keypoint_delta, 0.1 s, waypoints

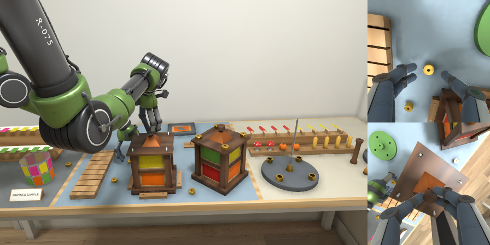R -134 400 817, 3 100 -3, 62 -5 -78, 16, tips 0 -17 144, 12 16 146, -12 17 146. L -254 591 945, -5 100 0, 100 5 6, 47, tips 0 33 146, 12 -32 147, -12 -32 147. Base. Camera 624, -2 42 91, 100 4 0

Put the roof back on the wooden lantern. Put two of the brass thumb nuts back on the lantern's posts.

R500499500508500489491501511t500512495i500491497m500489497 L500500499504500501495500501t500500500i500499500m500500500 B500500500
